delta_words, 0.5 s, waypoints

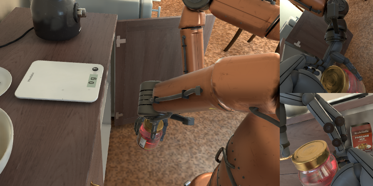R 74 586 464, -24 44 -87, -97 -2 25, 60, tips 4 4 104, 18 76 105, 4 77 105, -10 78 102. L 76 528 460, 1 100 0, -6 0 -100, 81, tips 13 10 103, 18 -86 105, 3 -86 106, -11 -84 103. Camera 845, 5 67 74, 100 -7 0

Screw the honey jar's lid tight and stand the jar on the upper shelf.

R left 1 away 1 cw 1 close 14t513545489i499475497m500484498r500492500 L right 0 close 4t499496501i500502501m500502500r500499500
